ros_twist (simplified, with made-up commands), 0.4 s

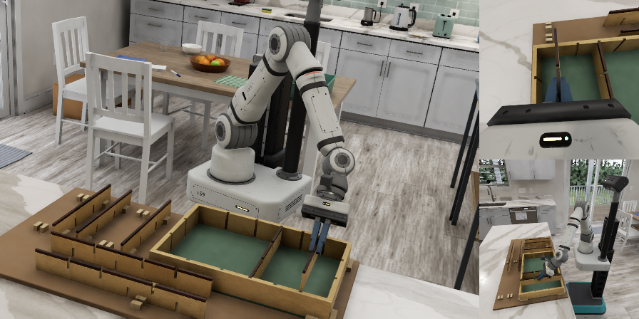R 462 472 121, 67 13 -73, 20 -98 0, 5. Base. Camera 1666 880 835, -82 -44 -38, -50 86 11

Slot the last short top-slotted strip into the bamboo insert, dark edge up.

twist: {linear: {x: 0.000, y: 0.000, z: -0.051}, angular: {x: 0.00, y: 0.00, z: 0.00}}
gripper: {position: 0.000}
cmd_vel: {linear: {x: 0.000, y: 0.000}, angular: {z: 0.000}}
